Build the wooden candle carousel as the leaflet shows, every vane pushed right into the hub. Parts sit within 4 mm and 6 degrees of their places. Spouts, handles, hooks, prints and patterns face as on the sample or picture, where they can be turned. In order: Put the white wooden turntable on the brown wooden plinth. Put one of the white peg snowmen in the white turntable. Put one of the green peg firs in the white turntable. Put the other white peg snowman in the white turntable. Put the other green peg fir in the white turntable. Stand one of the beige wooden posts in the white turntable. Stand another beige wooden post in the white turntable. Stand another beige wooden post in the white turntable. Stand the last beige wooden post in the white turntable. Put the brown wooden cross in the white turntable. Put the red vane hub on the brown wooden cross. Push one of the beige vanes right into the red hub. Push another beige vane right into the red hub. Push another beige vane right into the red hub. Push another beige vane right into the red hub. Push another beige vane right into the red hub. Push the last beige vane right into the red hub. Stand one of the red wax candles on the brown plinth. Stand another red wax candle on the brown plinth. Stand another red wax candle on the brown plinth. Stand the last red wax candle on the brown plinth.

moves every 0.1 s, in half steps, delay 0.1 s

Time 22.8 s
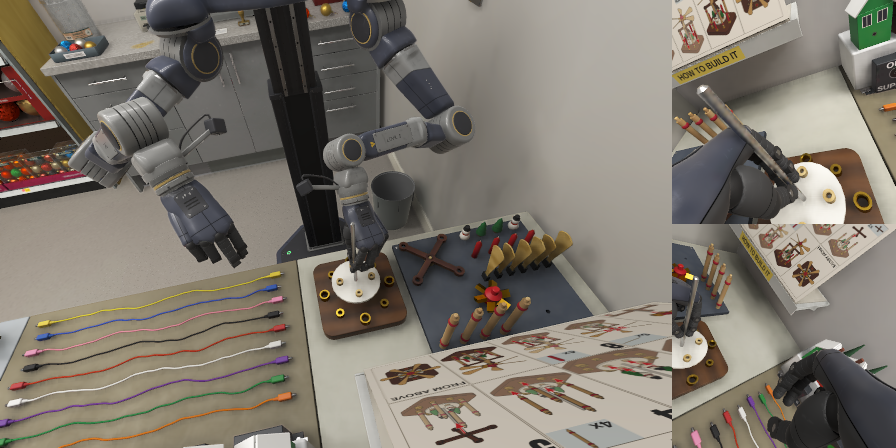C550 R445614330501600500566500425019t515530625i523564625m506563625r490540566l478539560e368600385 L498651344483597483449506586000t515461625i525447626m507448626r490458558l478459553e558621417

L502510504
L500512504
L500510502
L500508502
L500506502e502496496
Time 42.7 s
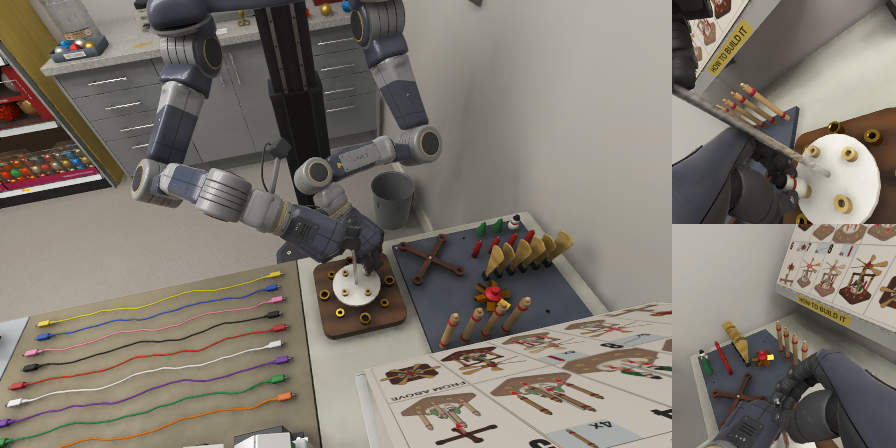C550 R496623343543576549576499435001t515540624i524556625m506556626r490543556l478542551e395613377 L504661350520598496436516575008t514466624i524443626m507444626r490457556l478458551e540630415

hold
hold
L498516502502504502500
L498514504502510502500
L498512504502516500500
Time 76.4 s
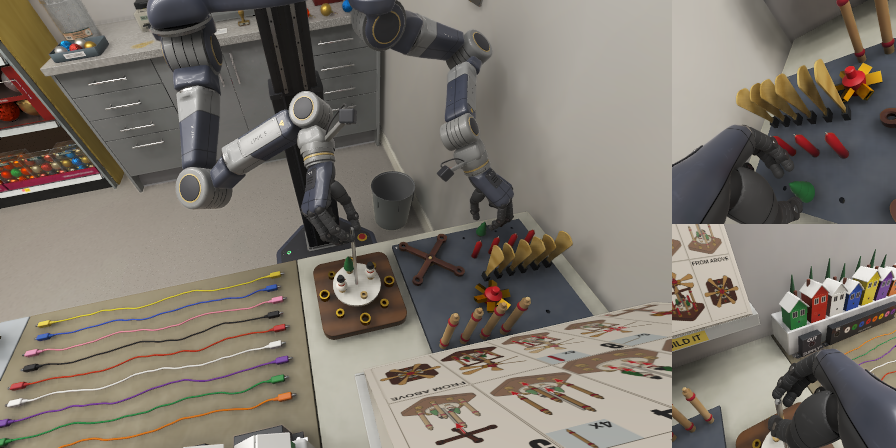C550 R497622344554577466446500416016t515531624i524562625m506563626r490541566l479539560e415621380 L581667382503600497427505568029t515475625i523431626m506432625r490460566l479461559e581603477

L498534502e492516496
L498524502e494512498
L498512502
hold
hold
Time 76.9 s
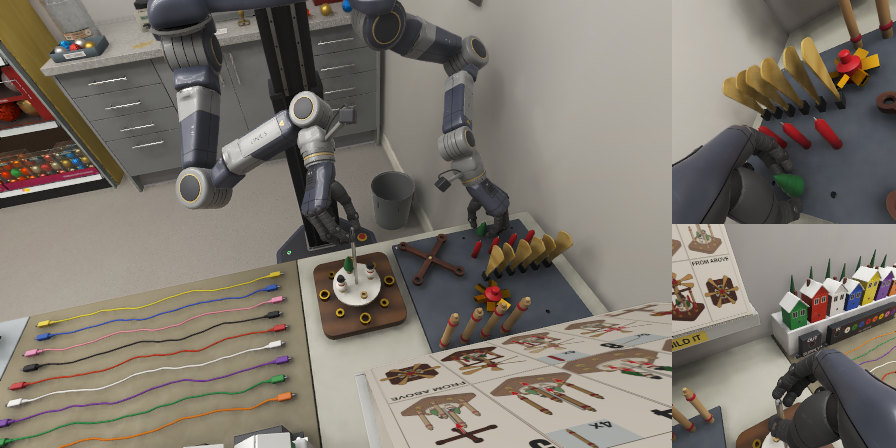C550 R497622344554577466446500416016t515531624i524562625m506563626r490541566l479539560e415621380 L581674382504600497427505568029t515475625i523431626m506432625r490460566l479461559e580606477

Rt500505500i500496500m501495499 Lt500495500i500506500m500503501
Ri500495500m501494499 Lt500494500m500504501
Rt500505500i500495500m500494500 Li500507500m500505500
Rt500505500i500495500m500495500 Lt500495500i500507500m500506500
Rt500505500i500495500m500495500 Lt500495500i500507500m500506500
Rt500503500i500494500m500499500 Lt500500499i500501499m500506500
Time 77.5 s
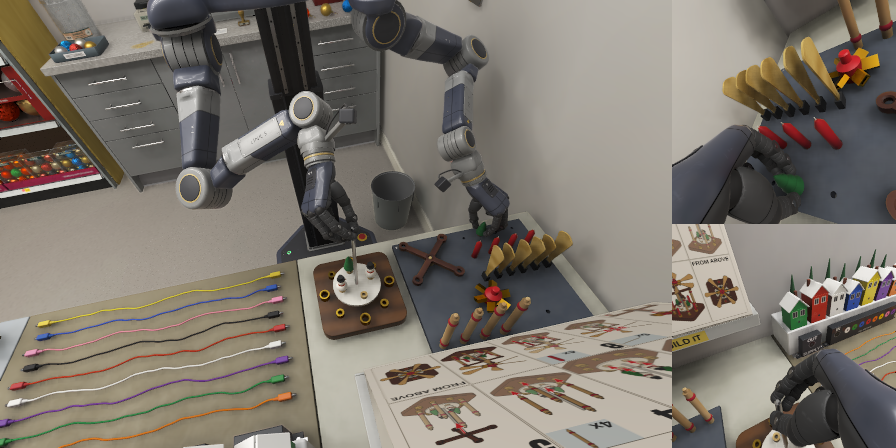C550 R497622344554577466446500416003t515537625i524556626m507555626r490541566l479539560e415621380 L581674382504600497427505568015t514469625i524439627m506439626r490460566l479461559e580606477

Rt500503499i500498499m500498499 Lm500506500
Rt501509497i499497498m499496498r500500499l500500499 Lt501494499i500506499m500502499
Rt502514495i498495497m499494497r500500497l501500497 Lt501488498i499509499m500503498r500500498l500500499
Rt501511496i499496498 Lt501485497i499510498m500505497r500500497l500500497
Rr500500497l501501497
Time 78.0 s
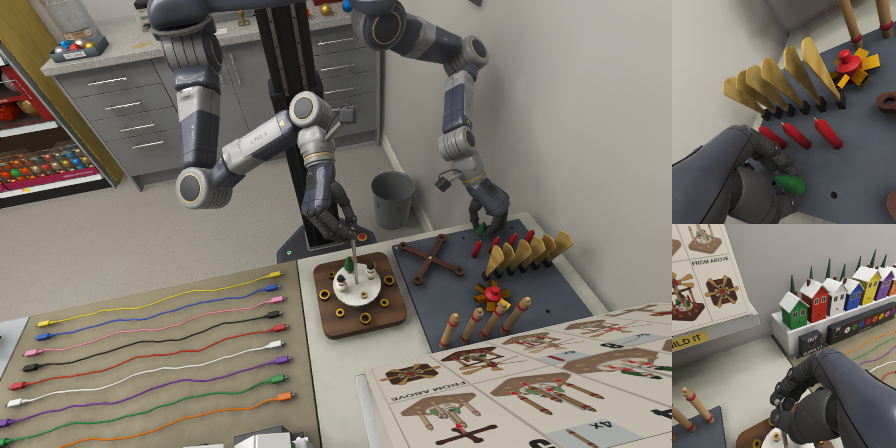C550 R497623344554577466447500416001t515539624i524555625m506555625r490541563l479539557e415621380 L581674382504600497427505568013t514469625i525441627m507441626r490460565l479461558e580606477

Rr500500497l501501497 Lt502488497r500500497l501500497
Lm499506497r500500497l501499498
Rr500500497l500500498 Lt503487496l501499498
Rr500500497l500500498 Lr500500497l500500498
R498498502500498500500 L498496502
R496498502500494500500 L498486500t503488497m500505498r500499497l500500498
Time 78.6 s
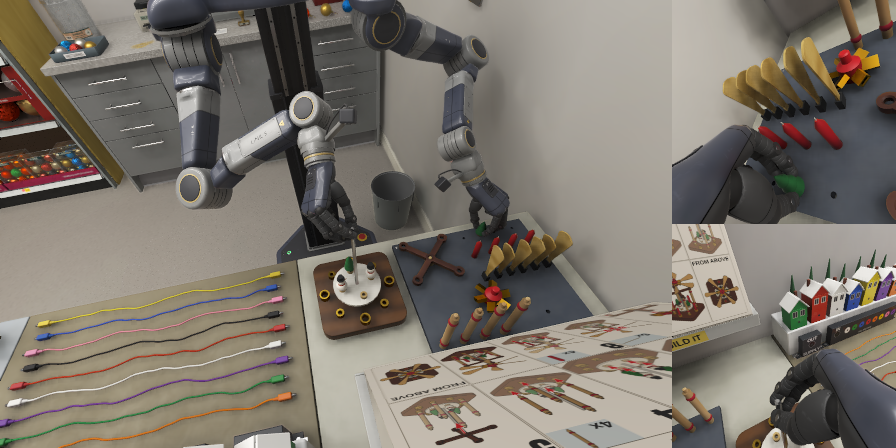C550 R497623344554577466447500415001t514539624i524554625m506555625r490540559l479540553e415621380 L581674382504600497427505568012t514468625i525441626m506441625r490460560l479460554e580606477

R496498500500490498500r500501498l500501499 L496474500
R496498500500480498500 L486458496500502500500
R494498500500472500500 L472448489500504500500t504487497i497509497r499499498l500499499
R494498498500468500500r499501499l500501499e452502508 L445446476500510500500e517490465
R496498498500464498500 L423450464500516500500e516496445
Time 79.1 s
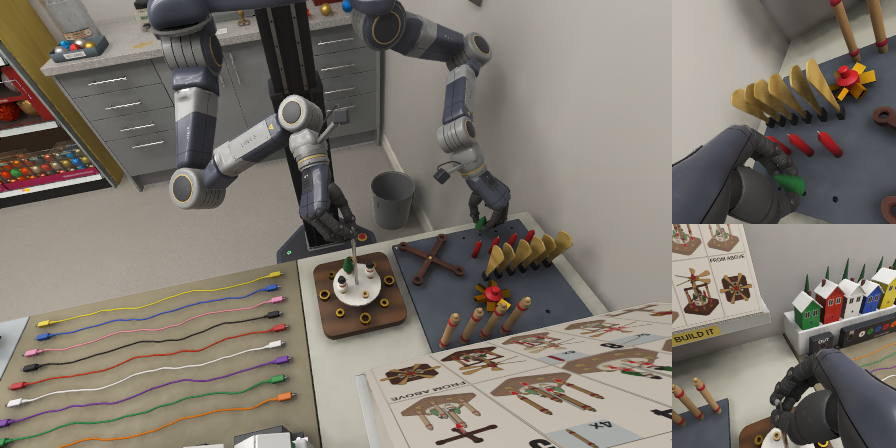C550 R496622344559577474459500409001t515539624i524554625m506555625r491541557l479541552e410622381 L578666381504600497428505569012t514468625i525441627m506442625r490459557l479460552e582604476

R496498496500462498500 L411458457500518500500i498510496m500503498r500499499l500499499e512508432
R496498498500462500500 L404466455500520500500e507512422
R496498498500462500500r500501499 L402474455500522500500e501514416
R496498496500464498500 L402480455498522500500e495514412
R496498496500464498500 L400486453498522500500e487514406
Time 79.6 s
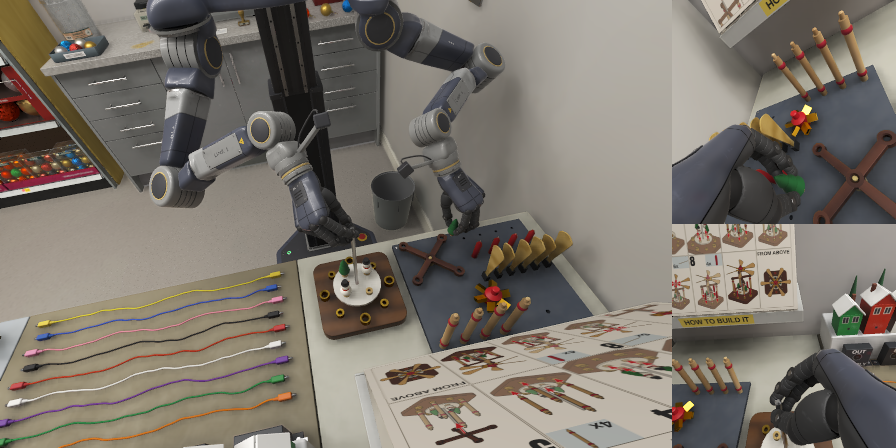C550 R496623344564577496493500400001t515539624i524554625m506555625r490542556l478542551e397622384 L555655369503600496441505580012t515468625i524441626m506441625r490458556l478458551e584606457

R496498498500462500500 L400490453500522500500e479516405
R498498498500462500500 L400494453500520500500t502486496i498511497m500503500r500499500e471514405
R498498498500464500500 L400496453498520500500e465510407
R498498498500464500500 L400496455498520500500i497511496m500504499e459506409
R498498498500462500500 L403498457500520500500t503485495e455504415
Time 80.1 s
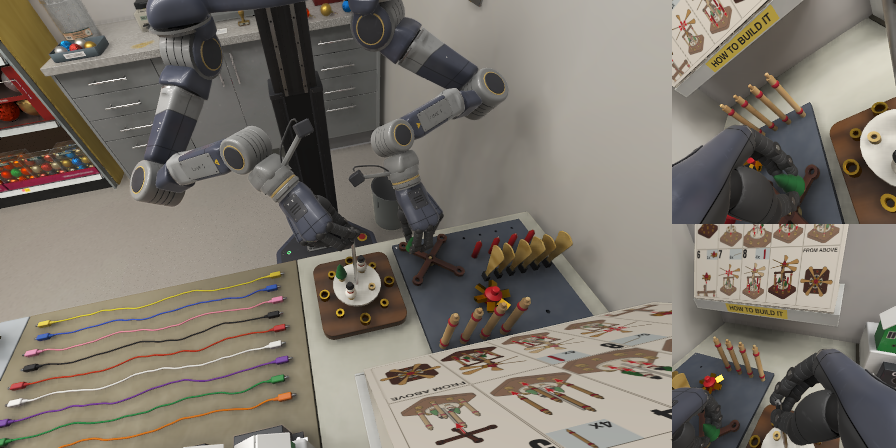C550 R496623343561577518528500404001t515539624i524554625m506555625r490543556l478542551e389617382 L528653356503600495458506591012t514468625i525441627m506441626r490457556l478458551e578609431

R500498498500462498500 L411504459500518500500t504485495i497512495e454504427
R500498498500462498500 L425512466498516500500t504484495e458504445
R502498500500462500500 L453518481498512502500m500505498e475506473
R502498500500464500500 L482520493t504483495i497513496e492506494
R504498502500466500500 L498514500498502500500
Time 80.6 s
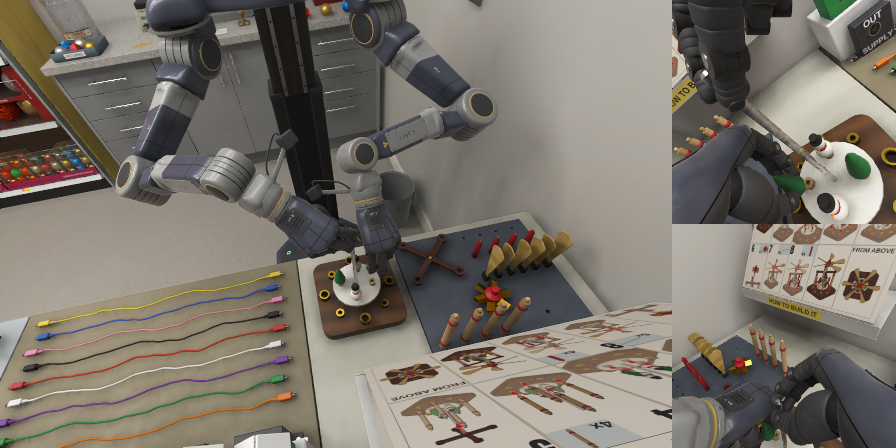C550 R496623343552577538559500420001t515539624i524554625m506555625r490543556l478542551e388611378 L507655346502600495472505596012t514468625i525441626m506441626r490457556l478458551e567610415

R502498502500468500500
R502498502500476500500t502512496i498494498m500493497
R500498500500486498500t502510497i498496499m500494498 L498498502
R498498502500492498500
Rm500495497
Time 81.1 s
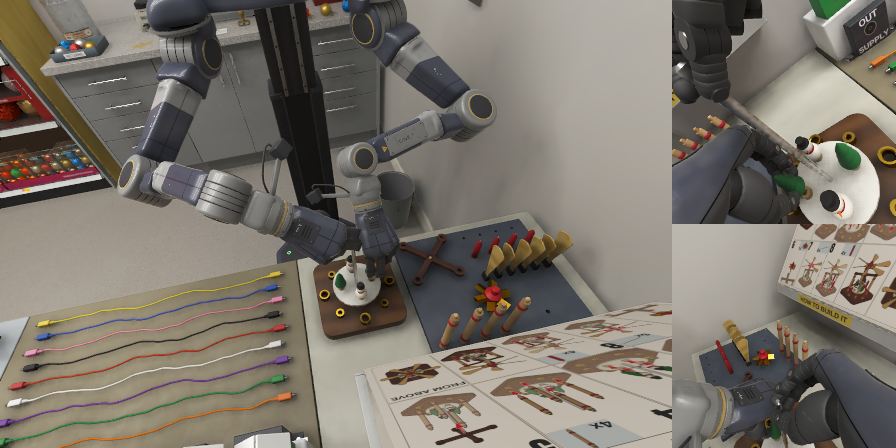C550 R496622343541576550578500437001t515539624i523555625m506555626r490543556l478542551e392608375 L506657346502600494473506596012t514468625i525441627m507441626r490457556l478458551e567611415

hold
R500498502
hold
L500500502498500498500
L500502504496500494500
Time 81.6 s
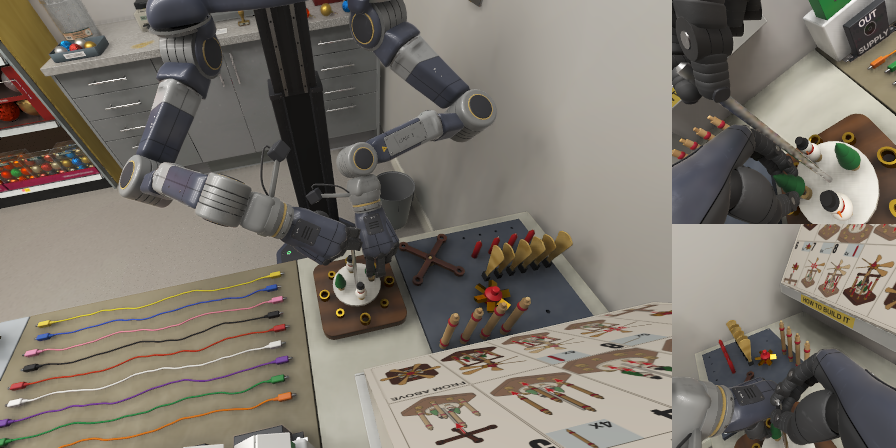C550 R496622343541576550578500438001t515539624i523555625m506555625r490543556l478542551e392608374 L506657346502600494473506596012t514468625i525441627m507441626r490457556l478458551e567611415

L500504504496500494500
L500506504
L500508502498500498500
L500508502
L498506502
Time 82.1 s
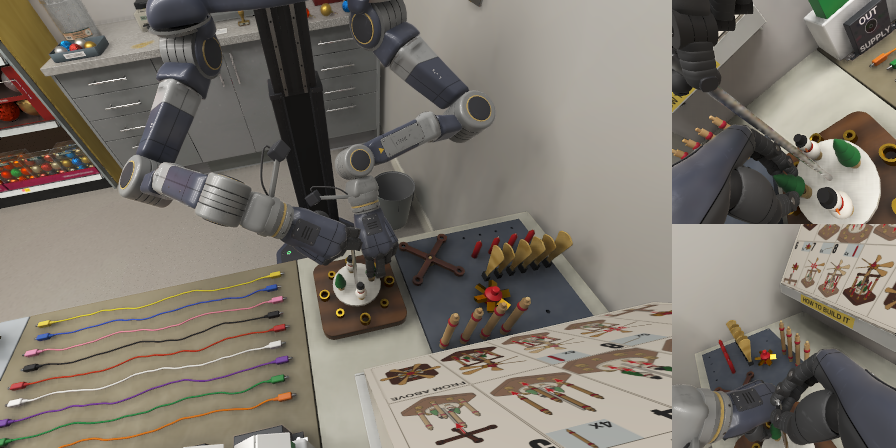C550 R496622343541576550578500438001t515539624i523555625m506555625r490543556l478542551e392608374 L507659346505599491474510596012t514468625i525441627m507441626r490457556l478458551e566612415

Lt505483495i497514495m500504499
hold
hold
L500504502t506478492i496516493m499507497
L500508502t506477492i495517493
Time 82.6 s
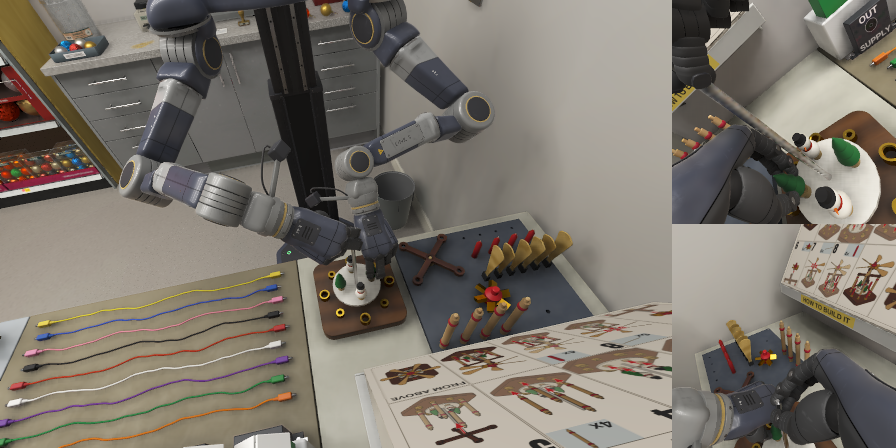C550 R496623343541576550578500438001t515539624i523555626m507555625r490543556l478542551e393608374 L507659346505599491473510596012t515468625i525441627m507441626r490457556l478458551e566612415

L498514502502500498500
L498518502t506476491
L498518502500500498500
L498516502
Rt501510496i499494497m499493497
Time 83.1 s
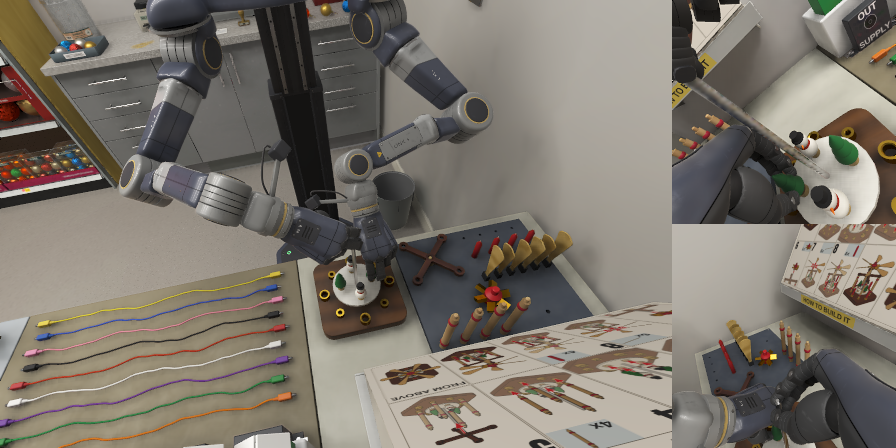C550 R496622343541576550578500438001t515539624i523555626m507556625r490543556l478542551e393608374 L507661346507599491474511596011t515467624i523441626m506442626r490457556l478458551e565613415

Rt501511496i499493497m499492497
Rt501513495i499492497m499491496
hold
Lt504482494i498514495m500505498
L498508502t501494499i500505499m500502500
L498502502t500501500i500499500m500499500
L498500502t500502500i499498500m500498500
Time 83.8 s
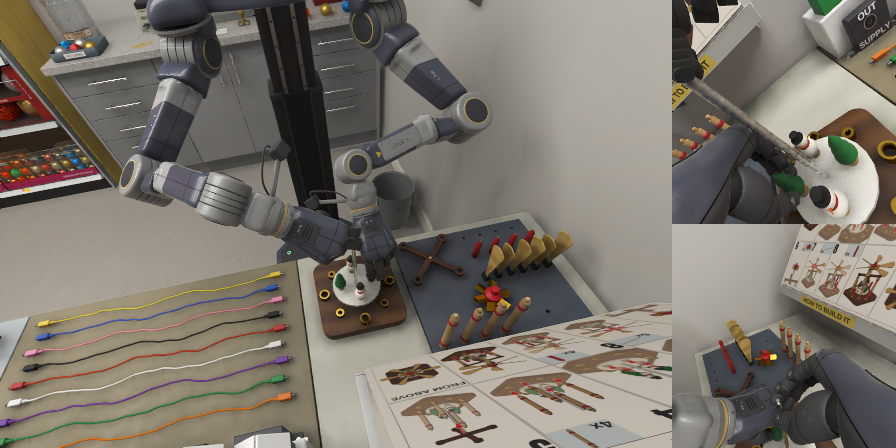C550 R496622343541576550578499438000t514540624i524555625m506555625r490543556l478542551e393609374 L506661346507599491474511596012t514468625i524440627m505441626r490457556l478458551e565613415

Rt501508497i499495498m500494497 Lt500503500i499497500m500496500
L500500502t501504500i499496500m500496500
Rt501507498i499497499m500495498 L500496502i500495499m500496500r500501502l500501501
Rt500503500i500499500m500499500 L500486502t501506500i500493499m500494500r500500504l501503503
Rt501500500i500501500m500501500 L500476502t500504500i501496499m501495499r500501504l500501504
